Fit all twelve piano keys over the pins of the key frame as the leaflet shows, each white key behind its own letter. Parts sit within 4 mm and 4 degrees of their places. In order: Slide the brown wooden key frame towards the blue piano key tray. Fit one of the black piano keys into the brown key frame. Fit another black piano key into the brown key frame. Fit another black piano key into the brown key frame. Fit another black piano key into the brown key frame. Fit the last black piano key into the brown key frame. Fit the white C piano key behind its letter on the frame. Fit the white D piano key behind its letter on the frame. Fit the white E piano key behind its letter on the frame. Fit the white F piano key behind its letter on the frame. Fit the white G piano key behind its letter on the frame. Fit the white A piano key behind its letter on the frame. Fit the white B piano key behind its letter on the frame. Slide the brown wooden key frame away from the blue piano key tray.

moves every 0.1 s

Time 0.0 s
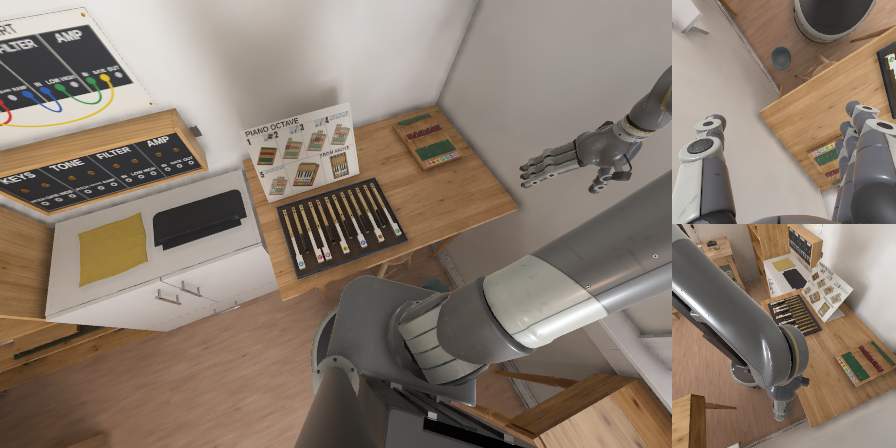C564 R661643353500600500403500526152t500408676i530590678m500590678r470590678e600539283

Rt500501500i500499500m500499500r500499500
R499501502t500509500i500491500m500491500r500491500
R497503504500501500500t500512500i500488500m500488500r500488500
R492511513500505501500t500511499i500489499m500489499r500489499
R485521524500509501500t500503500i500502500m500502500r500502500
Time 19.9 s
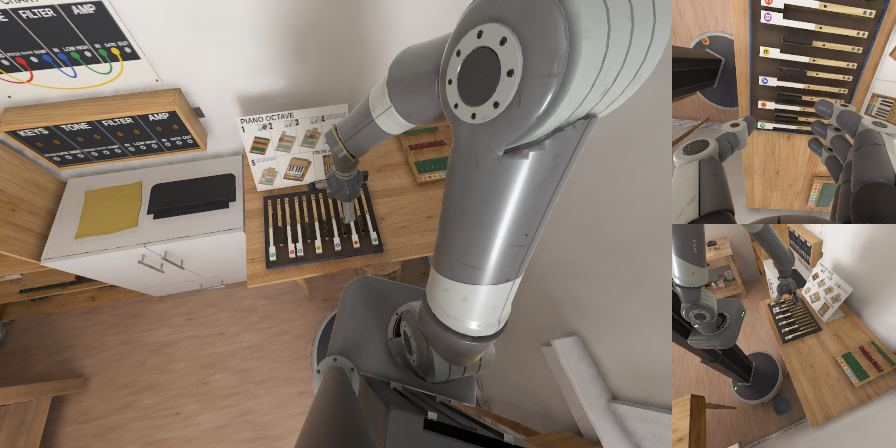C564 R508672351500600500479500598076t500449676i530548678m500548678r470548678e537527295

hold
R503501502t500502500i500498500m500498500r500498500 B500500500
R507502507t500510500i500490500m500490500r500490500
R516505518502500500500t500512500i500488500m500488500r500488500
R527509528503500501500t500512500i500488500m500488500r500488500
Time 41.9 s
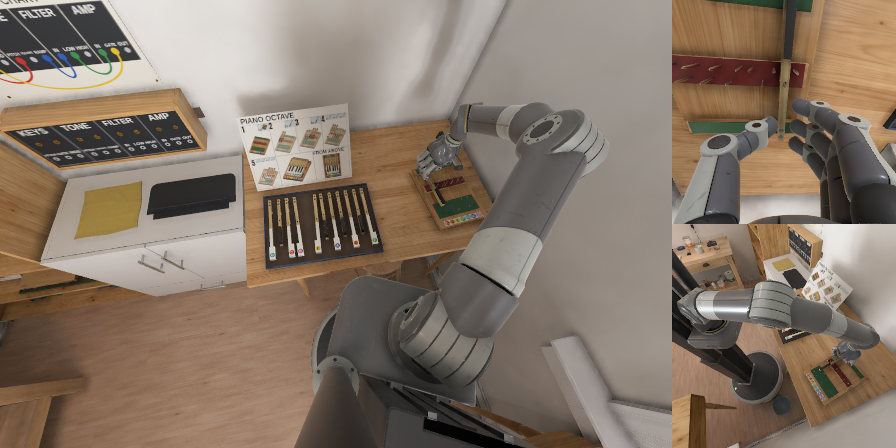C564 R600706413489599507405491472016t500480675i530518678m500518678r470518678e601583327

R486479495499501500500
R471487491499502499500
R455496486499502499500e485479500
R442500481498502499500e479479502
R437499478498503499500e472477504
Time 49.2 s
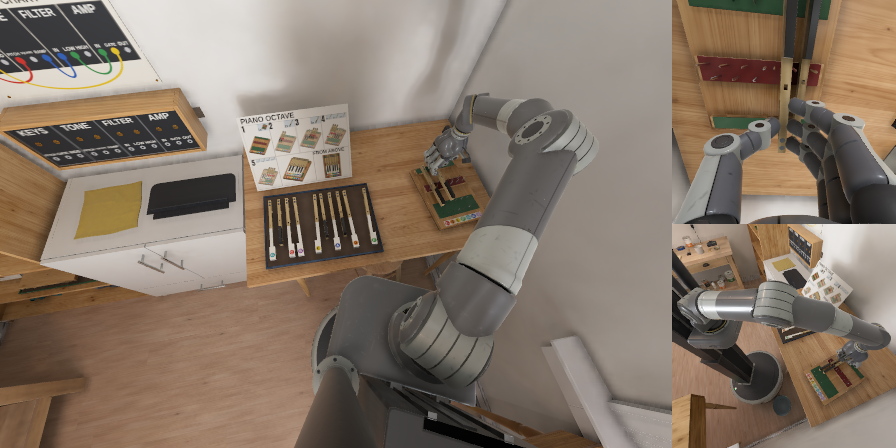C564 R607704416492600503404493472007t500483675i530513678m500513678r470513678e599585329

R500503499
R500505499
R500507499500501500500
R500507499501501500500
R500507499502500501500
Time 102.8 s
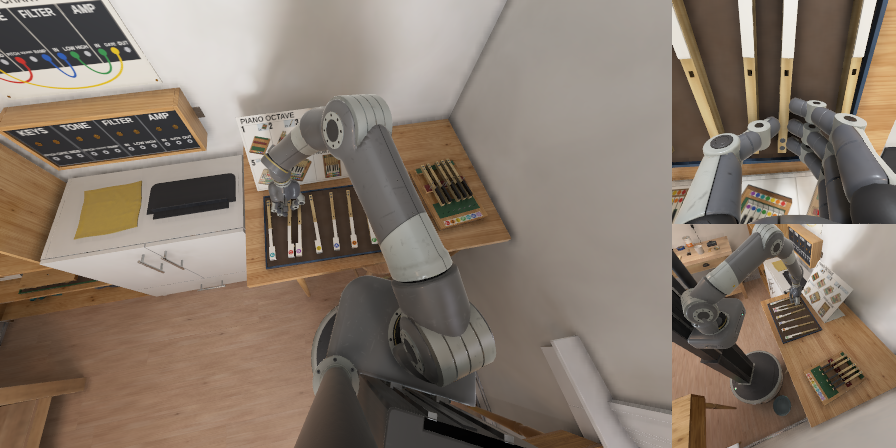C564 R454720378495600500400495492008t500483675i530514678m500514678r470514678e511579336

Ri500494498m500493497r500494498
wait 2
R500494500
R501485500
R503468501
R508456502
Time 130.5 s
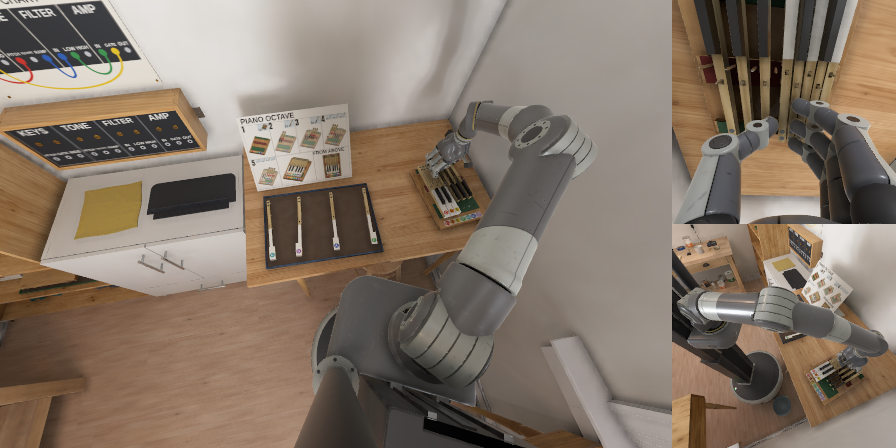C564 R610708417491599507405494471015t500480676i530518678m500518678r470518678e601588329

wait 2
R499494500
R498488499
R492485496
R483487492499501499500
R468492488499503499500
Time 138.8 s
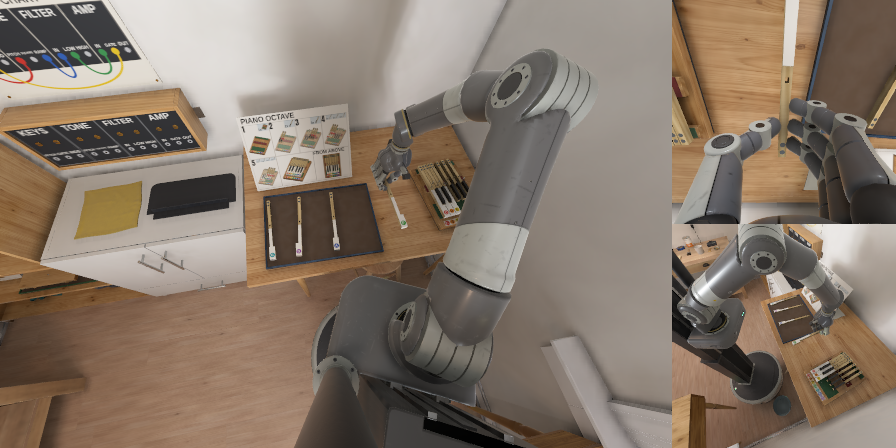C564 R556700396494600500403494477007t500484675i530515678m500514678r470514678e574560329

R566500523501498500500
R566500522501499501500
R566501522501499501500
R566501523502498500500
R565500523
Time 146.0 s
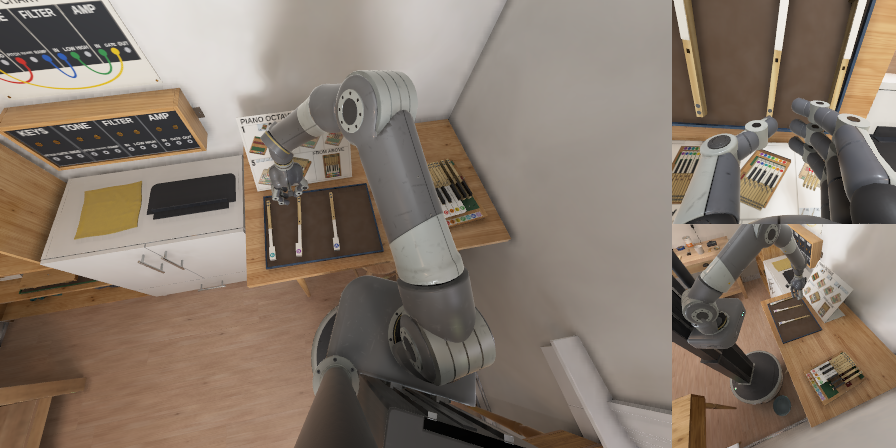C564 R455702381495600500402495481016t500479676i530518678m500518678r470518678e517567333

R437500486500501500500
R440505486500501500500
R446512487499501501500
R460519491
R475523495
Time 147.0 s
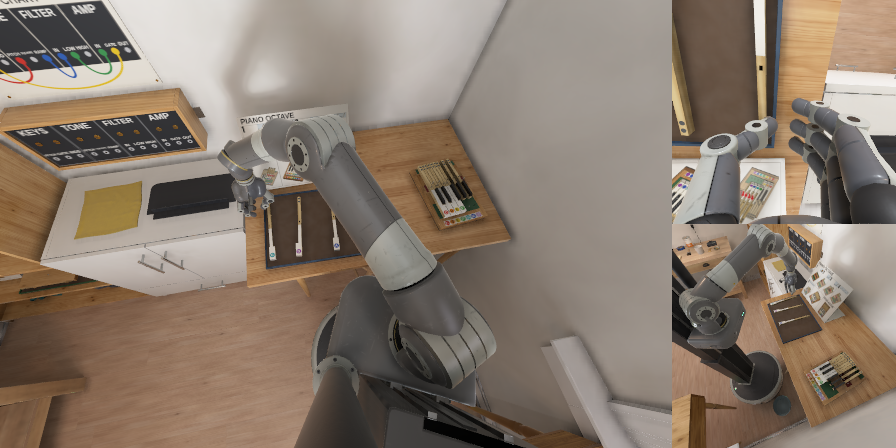C564 R425712374495600499402495482016t500479676i530518678m500518678r470518678e495585330

hold
hold
hold
R501502500500501499500
R501505501
R501511501
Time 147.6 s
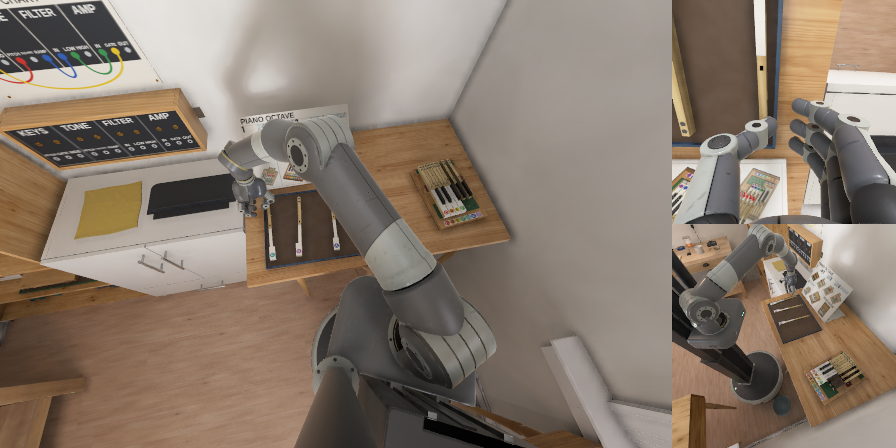C564 R426713374495600499402495483016t500479676i530518678m500518678r470518678e495586330

R501515501
R500512501
R500507500
R502503499
R503502500
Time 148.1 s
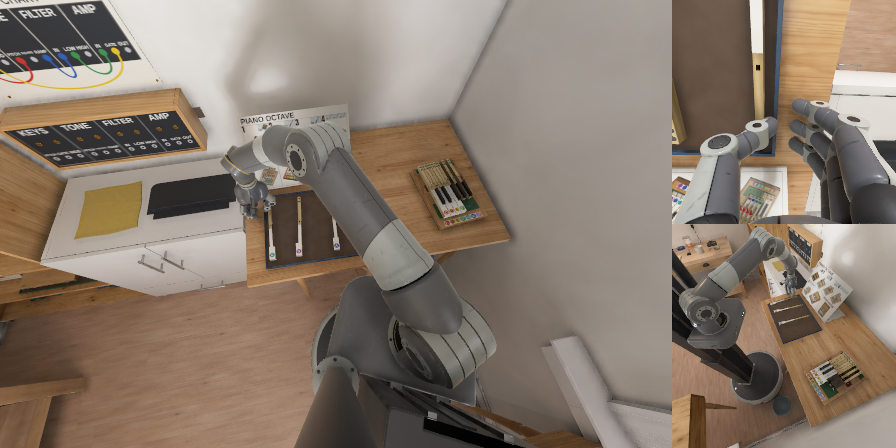C564 R426718375496600499402495483015t500480675i530518678m500518678r470518678e494589331

R505500501
R506499501
R507499501
R506500501
R505500501
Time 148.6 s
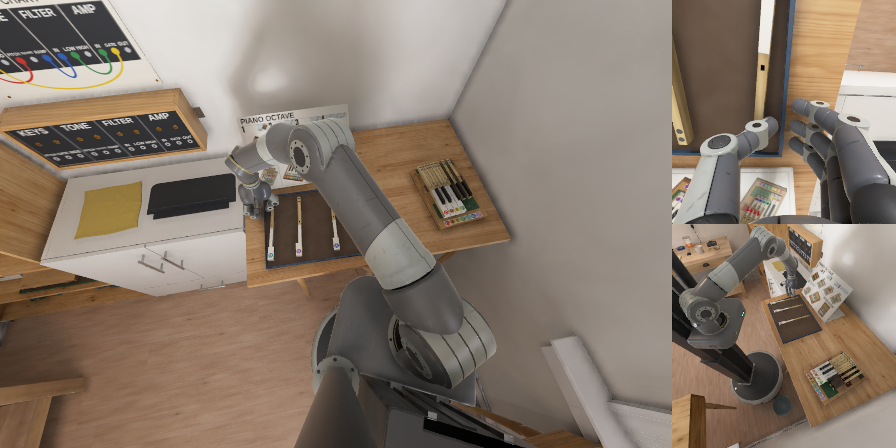C564 R429719375495600499402495483015t500480675i530518678m500518678r470518678e496588331

R503499501
R502494500
R501489500
R504485502500502500500
R510486503500504500500
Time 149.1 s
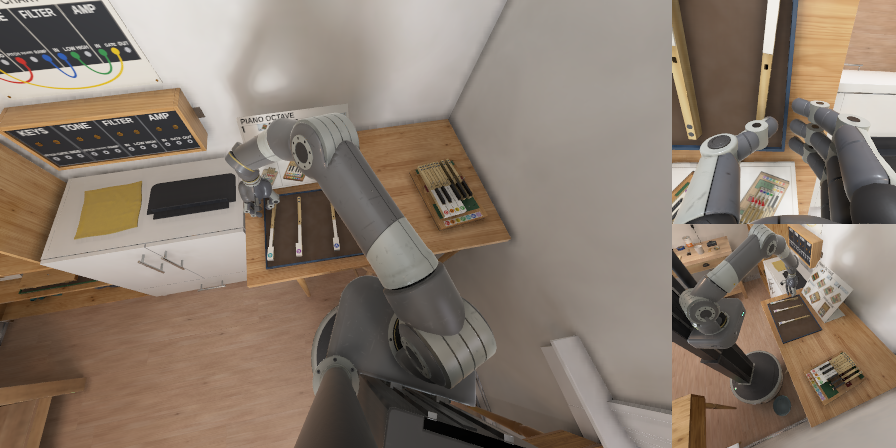C564 R430714376495600499401495484015t500480676i530518678m500518678r470518678e497584331

R517491506500506500500
R519497507500507500500
R514500505500505500500
R507500502
R502499501500501500500
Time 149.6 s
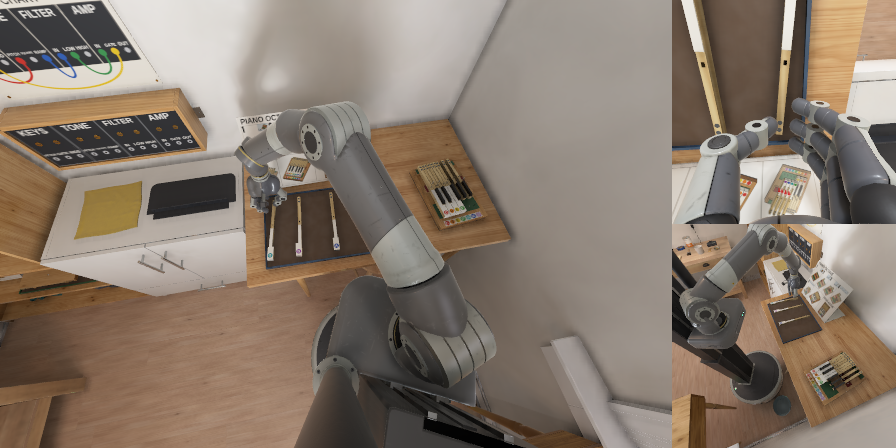C564 R438712378495600500400495493015t500480676i530518678m500518678r470518678e502580332

hold
R500500500
hold
hold
hold
R502502500500501500500
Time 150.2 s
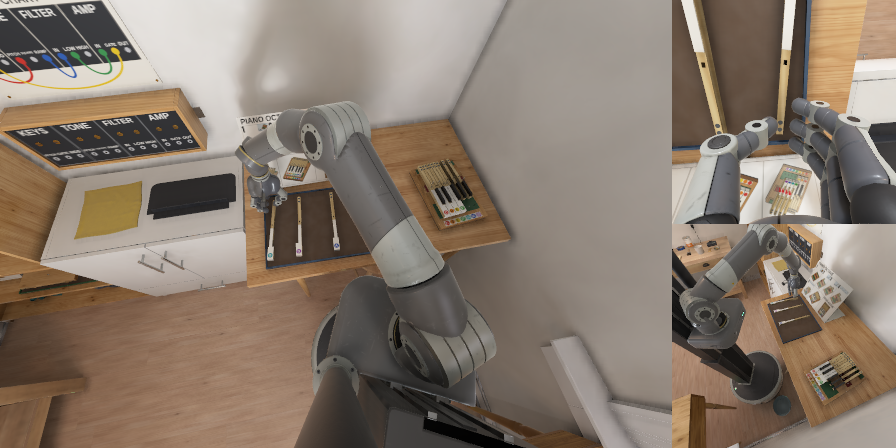C564 R438712378495600500400495494015t500480676i530518678m500518678r470518678e502580332

R503505499499503500500
R502509499
R501512500500501500500
R501514500
R501513500
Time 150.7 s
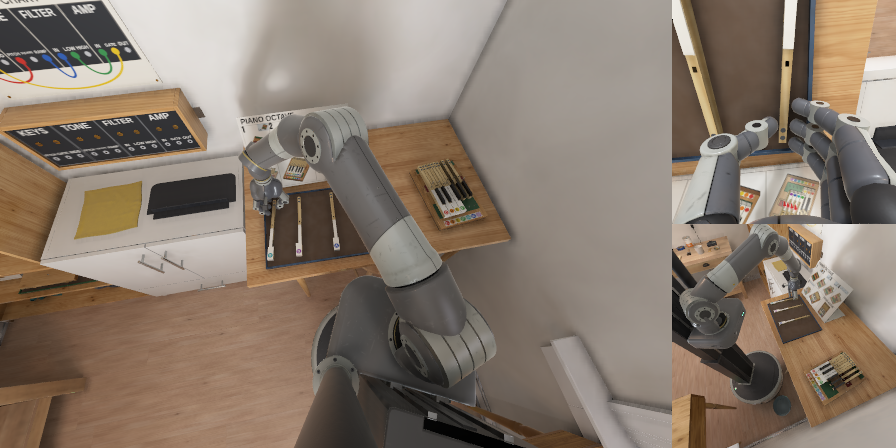C564 R439718378495600499400495497015t500480676i530518678m500518678r470518678e501583333

R500510500
R500506500
hold
hold
hold
Rt500504500i500495500m500495500r500495500
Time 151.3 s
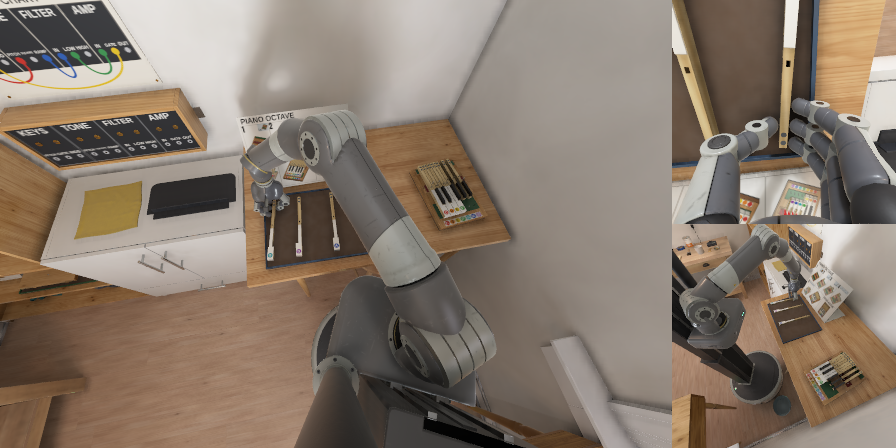C564 R439721378495600500400495497015t500480675i530518678m500518678r470518678e500586333

hold
Rt500504500i500495500m500495500
Rt500499500i500494500m500494500r500495500
Rt500501500i500499500m500499500r500499500
Rt500505498i500497498m500497498r500498499
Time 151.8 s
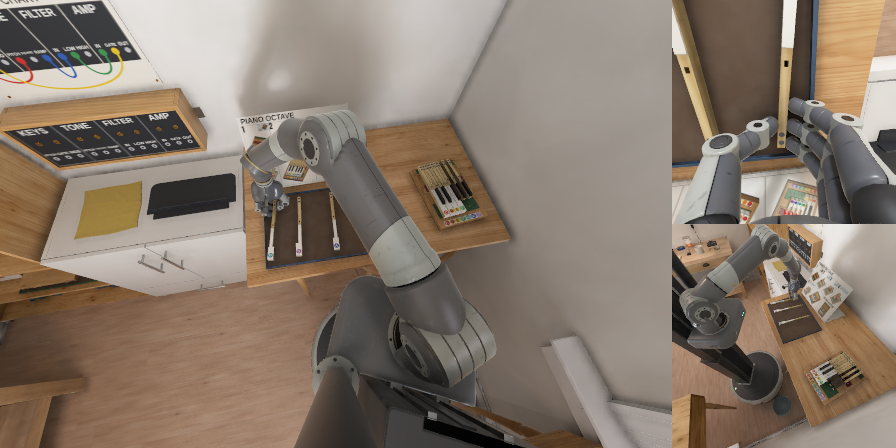C564 R439720378495600500400495497009t500481676i530514679m500513679r470513678e500585333

Rt500511496i500496498m500496498r500497498
Rt500514494i500494497m500494497r500495497
Rt500513495r500495498
hold
Rr500494498
Ri500494498
Rt500511496
R500497500
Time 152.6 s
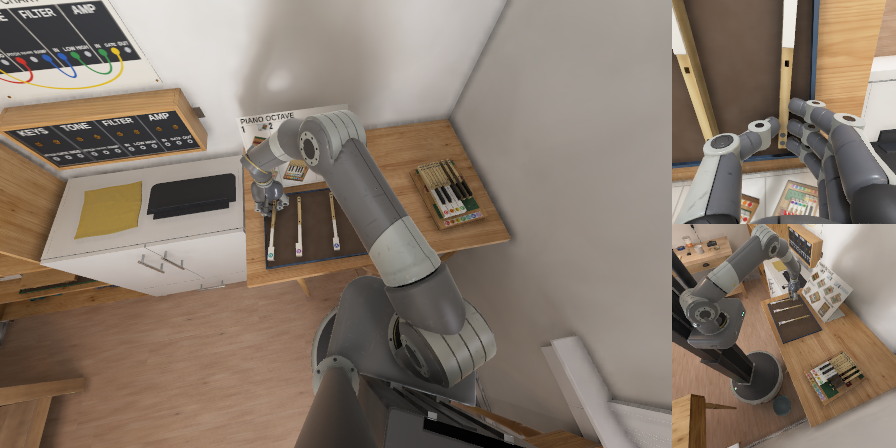C564 R439721378495600500400495497007t500483675i530514678m500514678r470514678e500586333

R500491500
R502479500
R504462501
R513456504
R527462506500499500500e526470499
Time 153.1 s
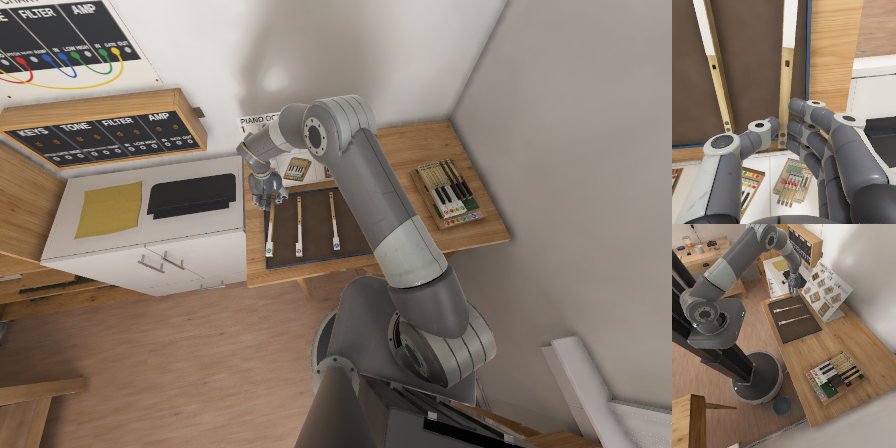C564 R441706379495600500400495497007t500483675i530514678m500514678r470514678e505575331

R542475510
R555488515500498500500
R562496516500497500500
R564499516499497500500
R565500516500498500500
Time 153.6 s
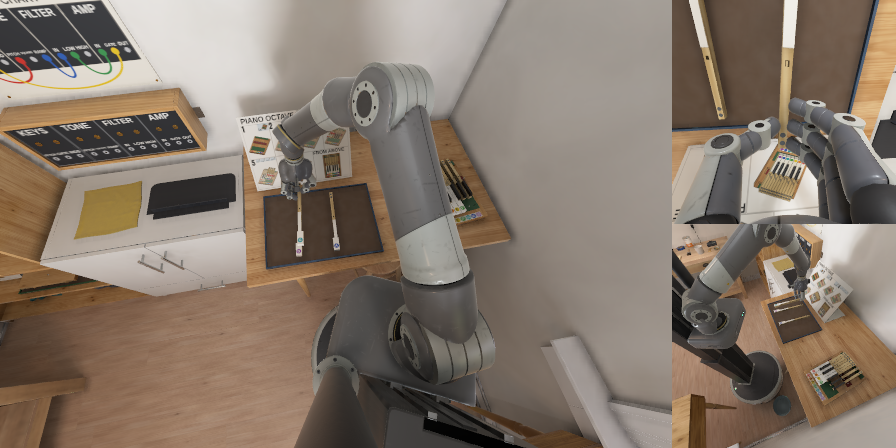C564 R470699386494600500400494492007t500483675i530514678m500514678r470514678e525564333

R565500516500498499500
R565499516500497499500
R565499516
R565500516500498500500
R565500516500497500500
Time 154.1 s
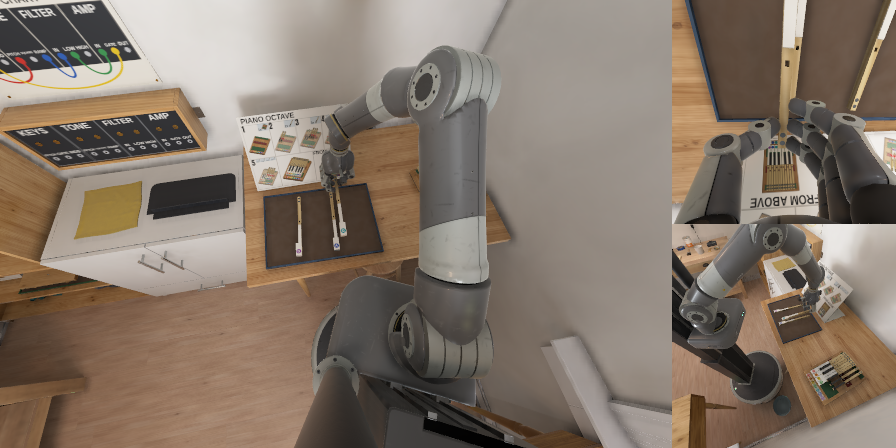C564 R506699394494600501401495488007t500483675i530514678m500514678r470514678e547561334

R565500517500497500500
R564500516500498500500
R565500516500498500500
R564499516501498500500
R565499516501498500500
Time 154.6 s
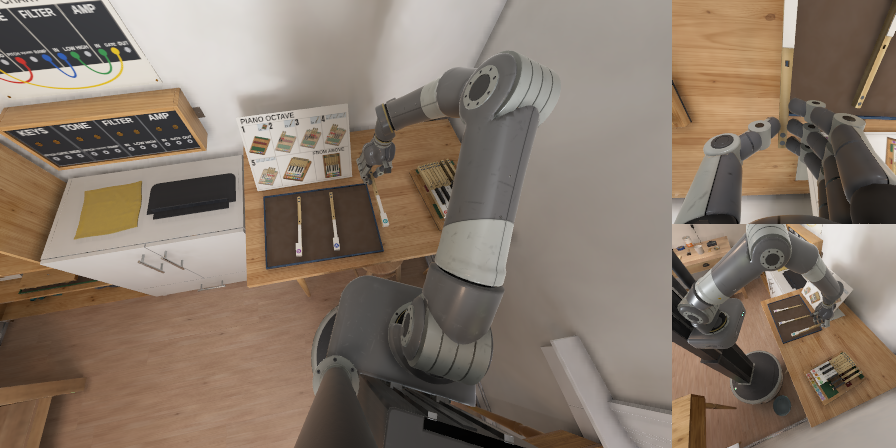C564 R542699403494600501402494483007t500483675i530514678m500514678r470514678e568563333

R564500515500498500500
R565500517500497500500
R564500517501497500500
R564500516501498500500
R564499516501498500500
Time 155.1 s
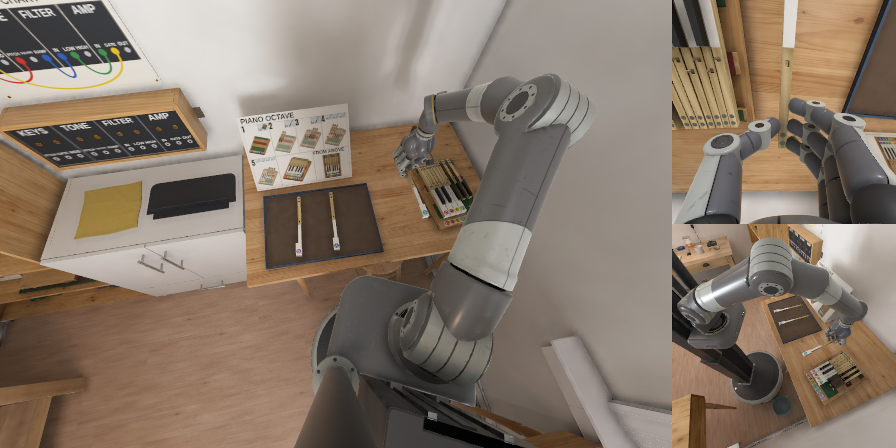C564 R578699412493600502403493478007t500483675i530514678m500514678r470514678e586571331

R565499516501498500500
R564500516501498500500
R561500515500498499500
R555500514500498499500
R542502511501498500500
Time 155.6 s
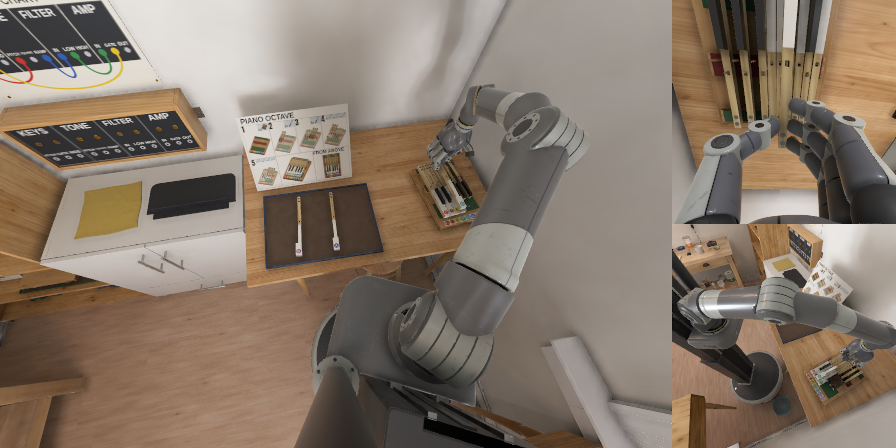C564 R612699420492600502404493474007t500483675i530514678m500514678r470514678e597587332

R526506507
R513507504
R505507502
R501505500
R500503499
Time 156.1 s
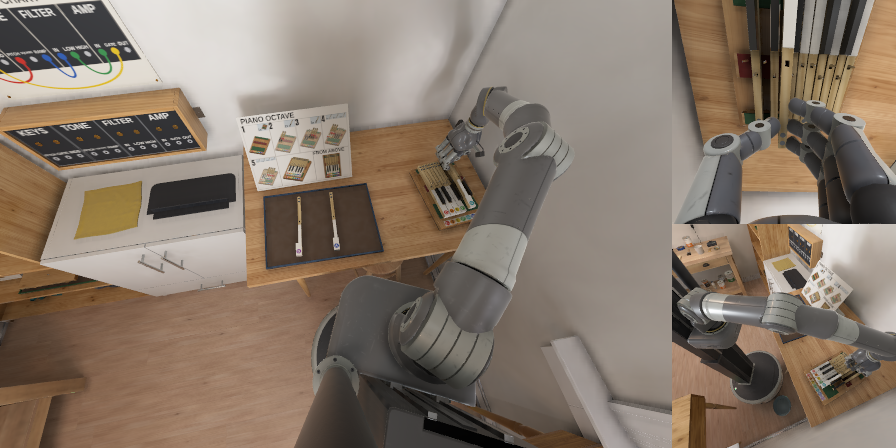C564 R619702421492600502404493473007t500483675i530514678m500514678r470514678e598595333

hold
hold
hold
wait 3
R500500501500499500500
R499501501
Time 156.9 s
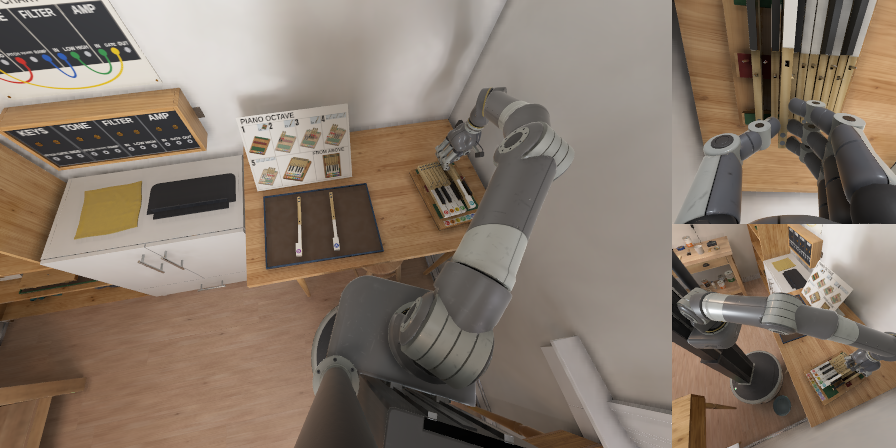C564 R619703422492600503404493472007t500483675i530514678m500514678r470514678e598595333

R499504501500499499500
R500506500
R500508500
R500509500
R500508499502500501500
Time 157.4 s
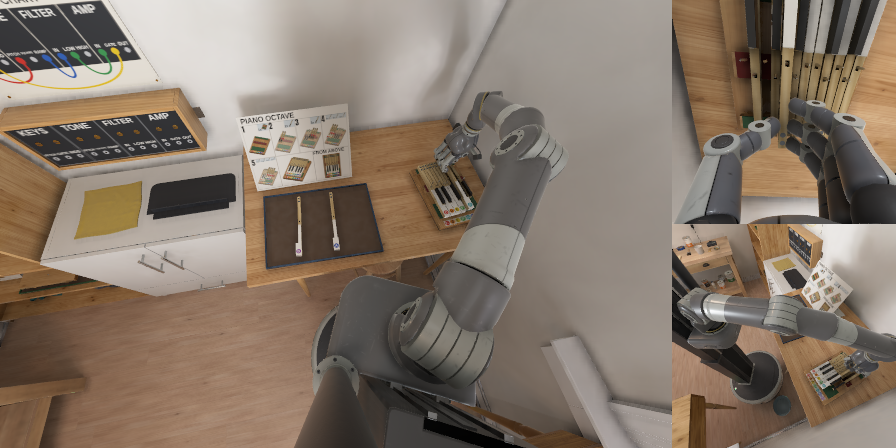C564 R619707422493600503404494472007t500483675i530514678m500514678r470513678e598597334

R500507499503500501500
R501504499503500501500
hold
R500500500501500500500
hold
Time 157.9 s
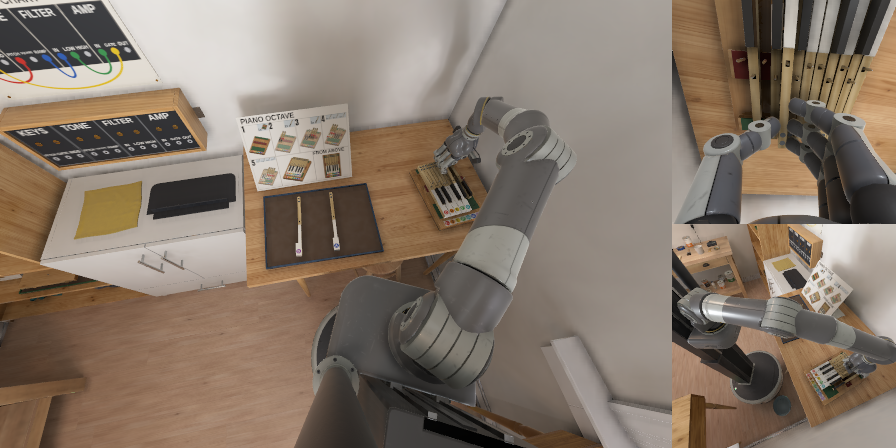C564 R619708422492599507404494471007t500483675i530514678m500514678r470513678e600596332

hold
Rt500509497i500495498m500495498r500496499
Rt500503499i500498499m500498499r500499499
Rt500499500i500501500m500501500r500501500
Rt500498500i500502500m500502500r500502500
Rt500497500i500503500m500503500r500503500
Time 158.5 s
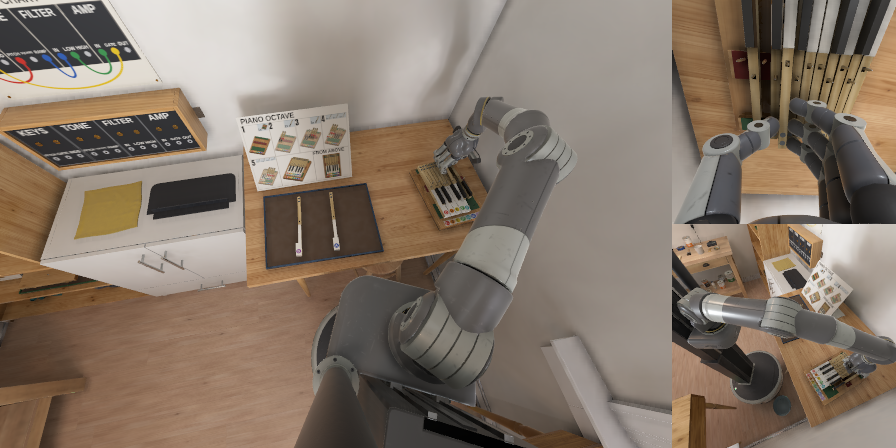C564 R619708422492599507404494471010t500481676i530515678m500515678r470515678e600596332

Rr500502500
Rt500499500i500503500m500503500r500502500
hold
Rr500502500
hold
hold
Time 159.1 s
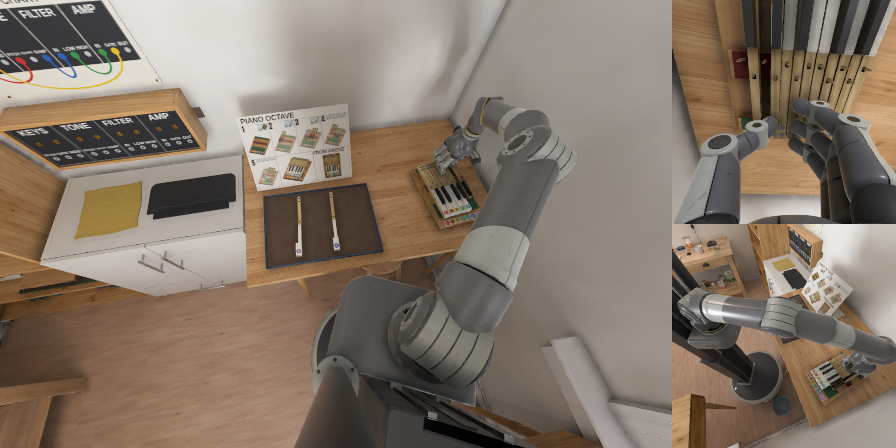C564 R619708422492599507404494471016t500480676i530519678m500519678r470518678e600596332

R499493499
R498486499
R491483497
R480486493500501500500
R464492489499502500500
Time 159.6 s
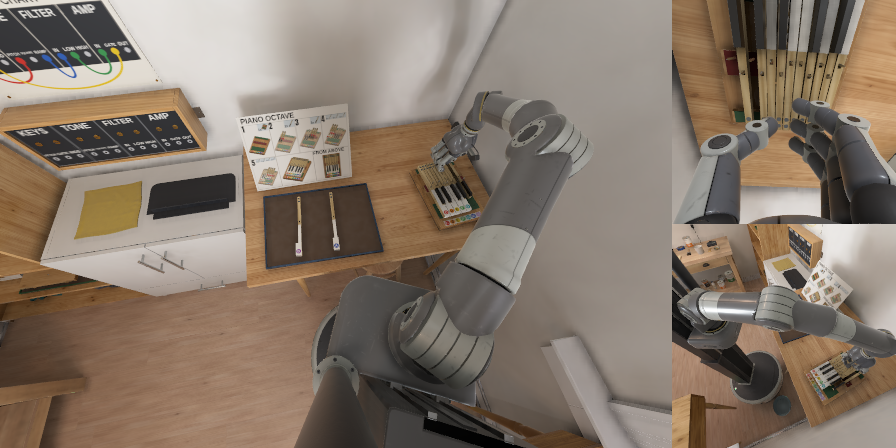C564 R613702420492599507404494472016t500480676i530519678m500519678r470519678e600588330

R450497484498502500500
R440500481498502500500
R436499480499503500500
R435499479499503500500
R436499479498503500500
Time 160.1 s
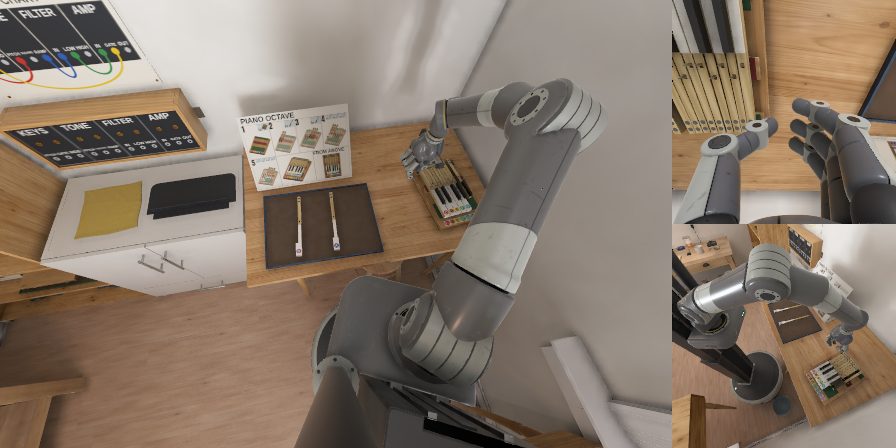C564 R579701409493600505403495478016t500480676i530519678m500519678r470519678e589571329

R435500480498503500500
R436500480498503500500
R436500479498503500500
R436500479498502500500
R435500480498502500500
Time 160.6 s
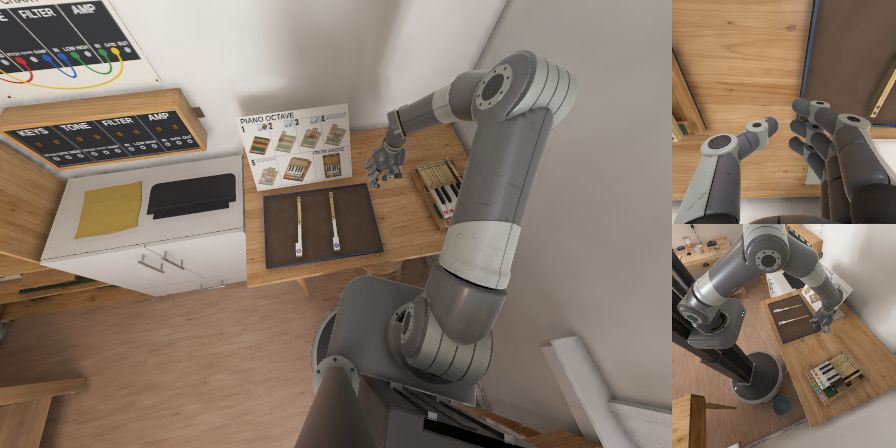C564 R544702398494600503402495483016t500480676i530519678m500519678r470519678e570562331

R435499480498503500500
R436499480499503500500
R436501479499503500500
R439505481498502500500
R444510483498502500500
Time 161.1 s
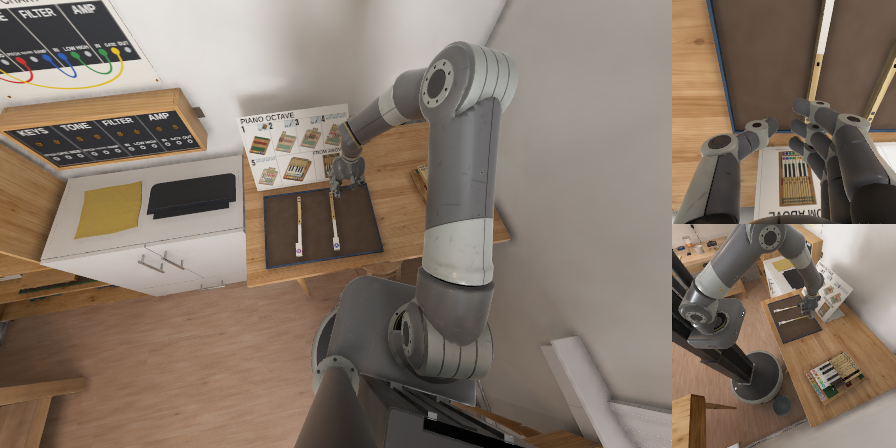C564 R509703388495600500401495489016t500480676i530519678m500519678r470519678e549559333

R458518487499502500500
R473523491
R488519495
R496511499
R499504500
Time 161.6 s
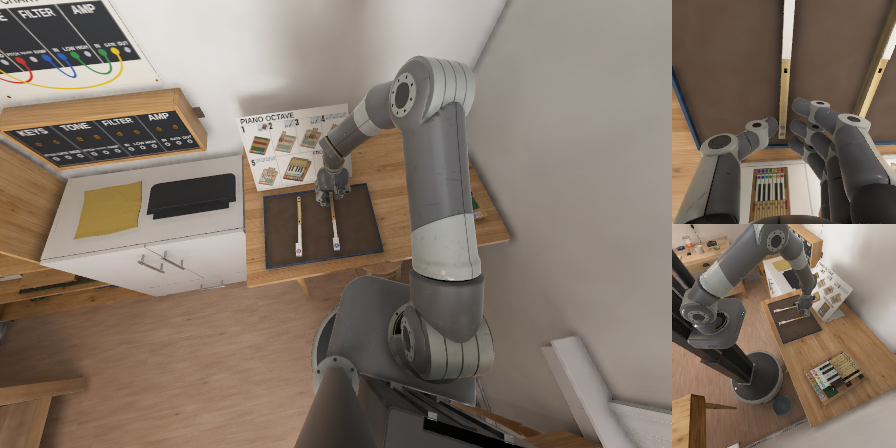C564 R498712385495600500401495490016t500480676i530519678m500519678r470519678e538565336

hold
hold
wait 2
R500502500
R500505500
R500509500
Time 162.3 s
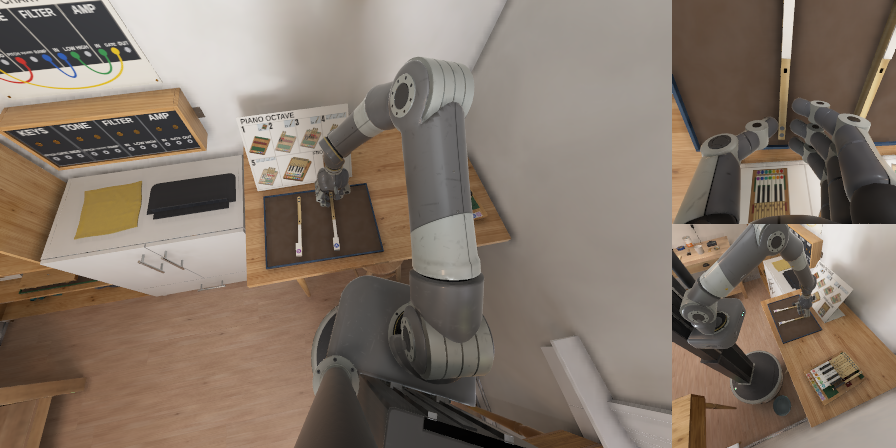C564 R498713385495600500401495490016t500480676i530519678m500519678r470519678e538566337

R501513500500501500500
R501515500
R500514500500500500500
R500510499
R500505500
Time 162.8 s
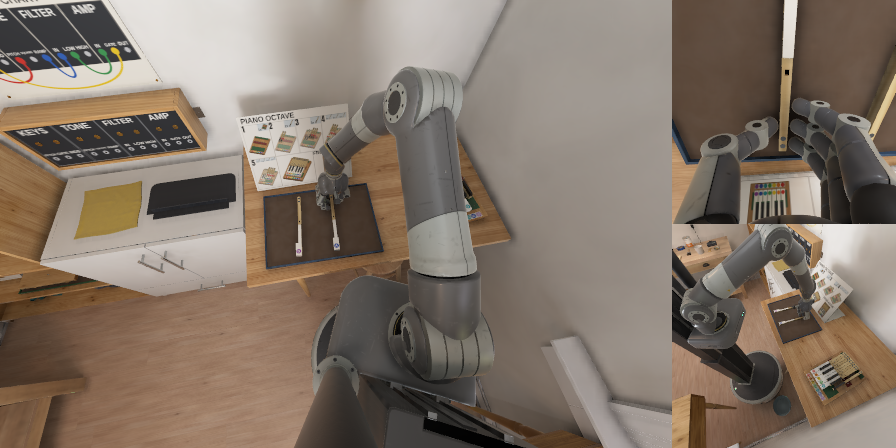C564 R499720384495600499401495491016t500480676i530519678m500519678r470519678e537570339

R500502500
hold
hold
Rt500504500i500495500m500496500r500496500
Rt500505500i500494500m500495500
Rm500495500r500496500
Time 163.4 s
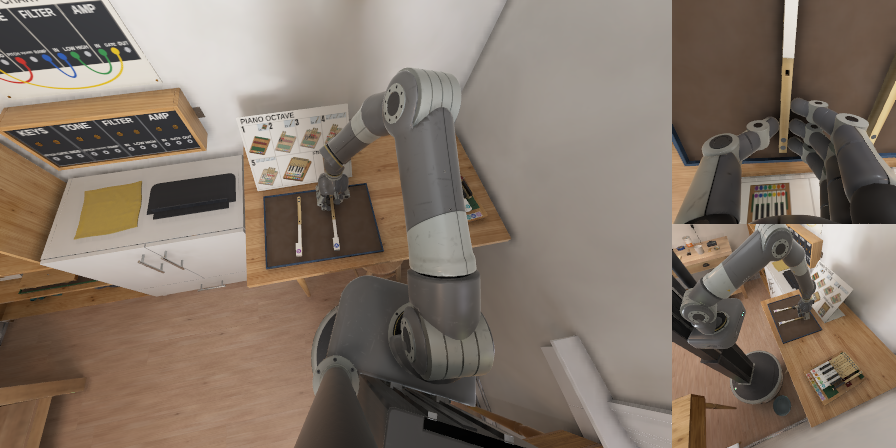C564 R498720385495600500401495491011t500482676i530516679m500516678r470516678e537571339

Rt500502500m500494500r500495500
Ri500498499m500499499r500500501
Rt500506498i500496498m500497498r500498499
Rt500510496i500494498m500495498r500497498
Rt500513494i500493497m500493497r500494497
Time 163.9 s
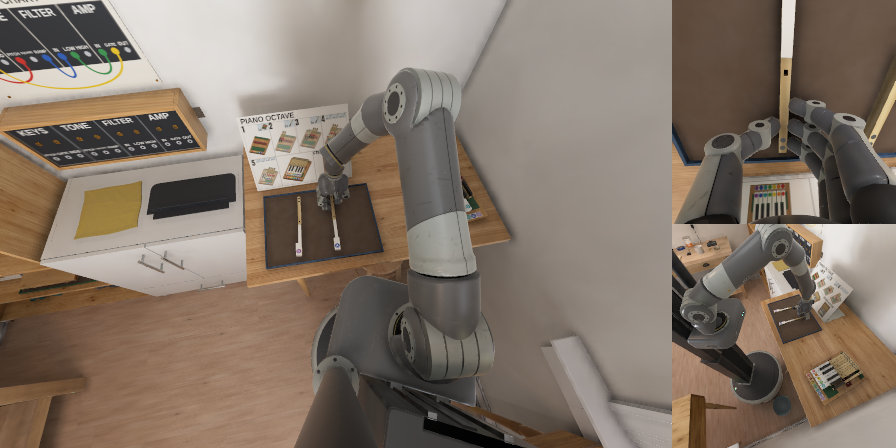C564 R498720385495600500401495491008t500483676i530514678m500514678r470515678e537571339

hold
hold
R500493500i500493498r500494498
R501484500m500493498
R503468501
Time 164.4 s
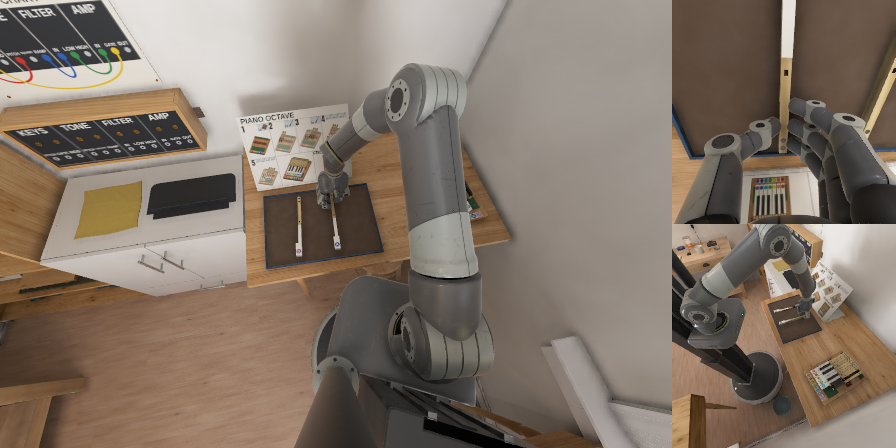C564 R499716385495600500401495491007t500484675i530514678m500514678r470515678e538568338

R509457502
R523459507500499500500
R537470511
R552484516500498500500
R561495519500497500500
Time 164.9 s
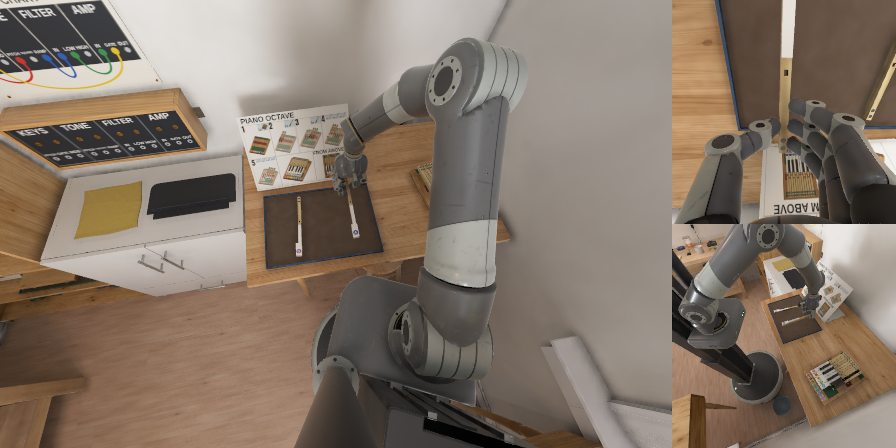C564 R518699390495600501401495488007t500484675i530514679m500514678r470515678e550557331

R565500520500497500500
R567500519500498500500
R566500519500498500500
R566500519501498500500
R566500520501498500500
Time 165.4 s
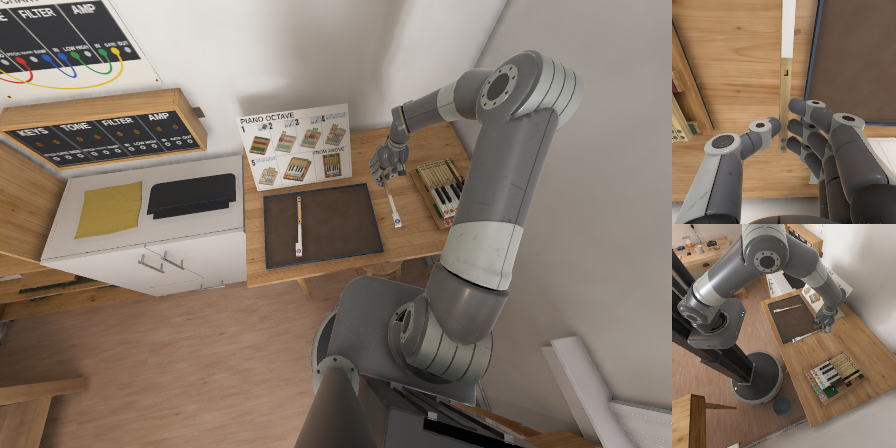C564 R554700401494600501402494483007t500484675i530514679m500514678r470515678e572561331

R566500520501498500500
R566500520501497500500
R566500519
R566500519501498500500
R565500519501497500500
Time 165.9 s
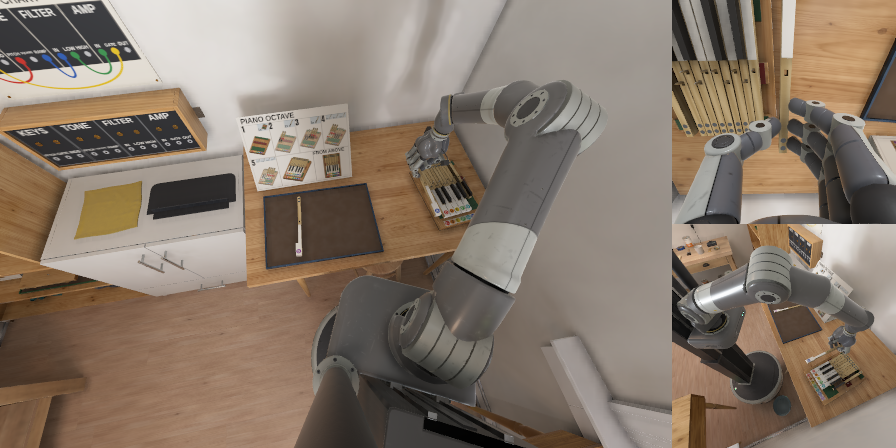C564 R590700411493600502403494478007t500484675i530514679m500514678r470515678e589572329

R566500519
R565500520501498499500
R560500518501498499500
R552501515501498500500
R537503511
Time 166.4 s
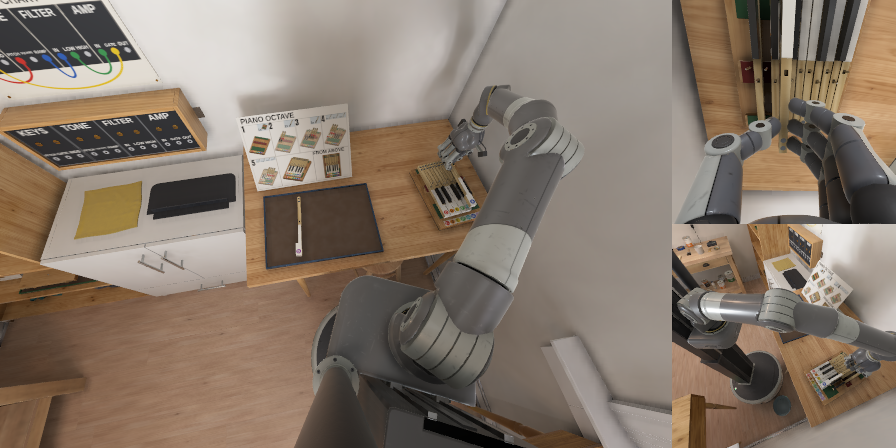C564 R622700420492600502404493475007t500484675i530514679m500514678r470515678e599591331

R522506507501499499500
R509507504
R502506502
R500504500
R500501500
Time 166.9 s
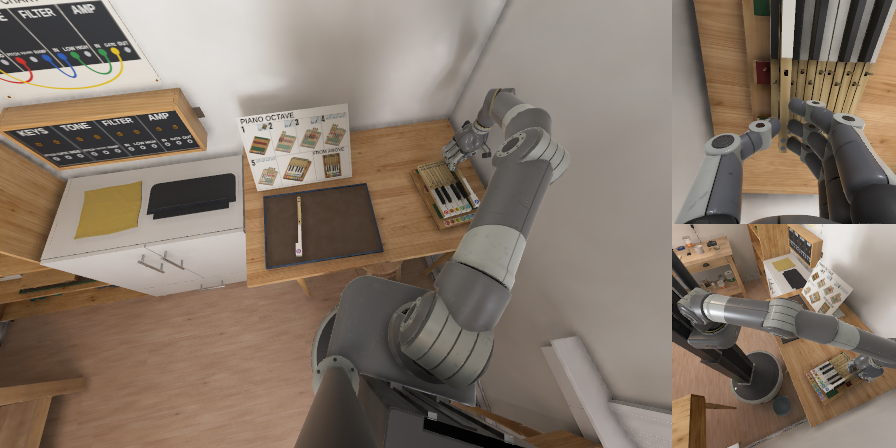C564 R626703421493600503404494474007t500484675i530514679m500514678r470515678e599598333

hold
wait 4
R500500500
R500501500
R500504500499500500500
R500506500
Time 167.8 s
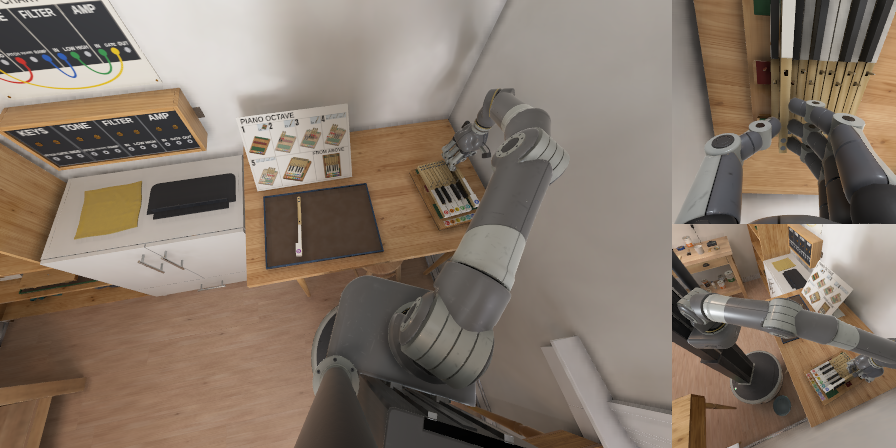C564 R626704422493600502404494474007t500484675i530514679m500514678r470515678e599599333

R500507500
R500508499
R500508499502500500500
R500507499503500501500
R500503499503500501500t500511496r500493497
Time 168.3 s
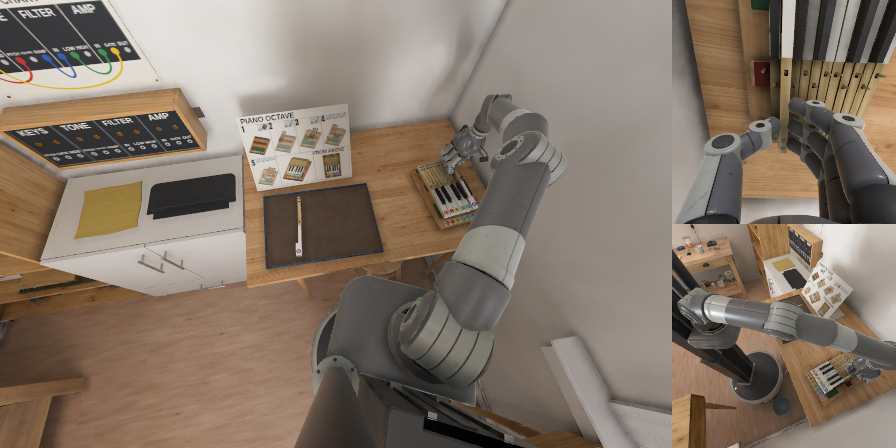C564 R626708421493600504404494474007t500484675i530514679m500514678r470515678e600601333

R500502499
R500500500501500500500
hold
hold
hold
Rt500506498i500496499m500497499r500497499
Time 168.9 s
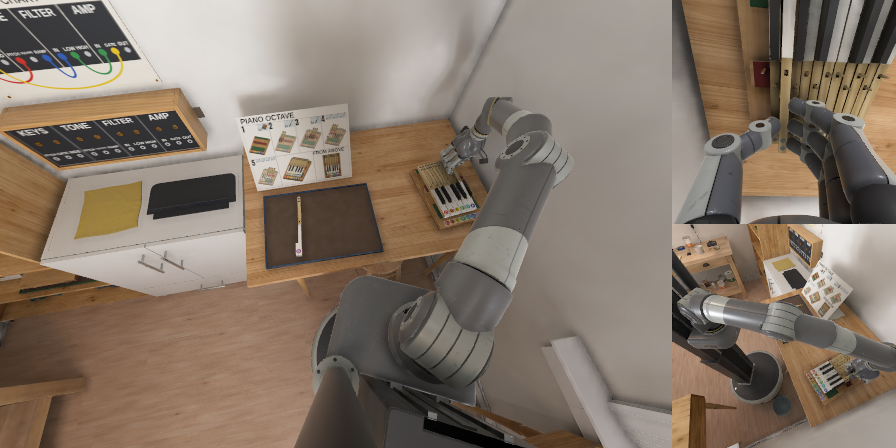C564 R626708421492600506404494474007t500484676i530514679m500514678r470514677e601599332

Rt500501500i500499500m500499500r500500501
Rt500498500i500501500m500502500r500502500
Rt500497500i500503500m500503500r500503500
Rr500503499
Rm500502500
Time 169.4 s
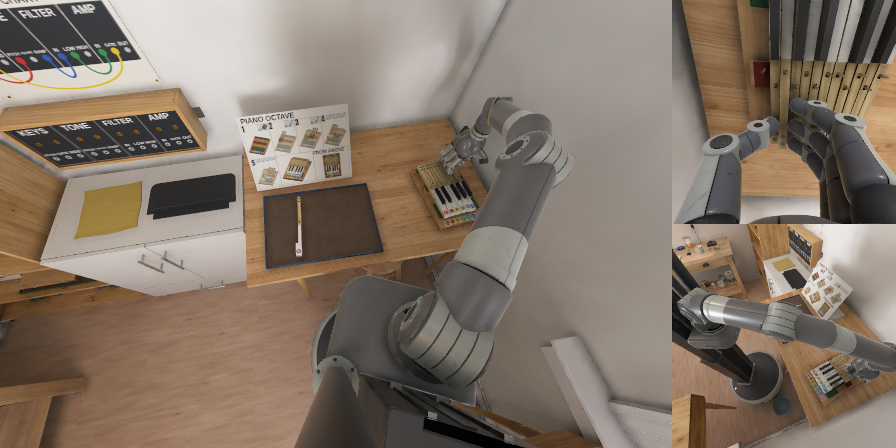C564 R626708421493600506404494474013t500481676i530516679m500517678r470517678e601599332

Ri500503499m500502500r500501500
Rt500499500
hold
hold
hold
R500493500
